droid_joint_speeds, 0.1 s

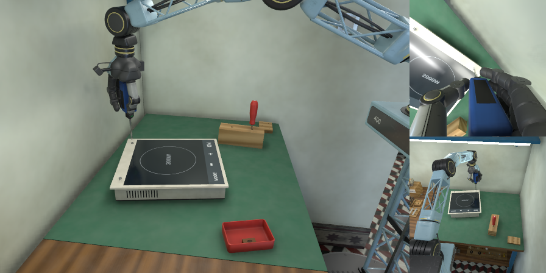R joints 3 61 -18 51 13 65 34, 963 -186 219, 7 -8 -99, 64 -76 11, 36, tips 0 -28 175, 30 13 174, 0 31 179, -30 30 179. Torso joints 563. Base. Camera 685 741 557, 0 -90 -43, -100 -2 4

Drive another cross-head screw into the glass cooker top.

[-0.09, -0.05, -0.02, 0.04, 0.00, 0.03, 0.12, 0.86, 0.000, 0.000, 0.000, 0.000, 0.000, 0.000, 0.000, 0.000, 0.000, 0.000, 0.000, 0.000, 0.000, 0.000, 0.000, 0.00]
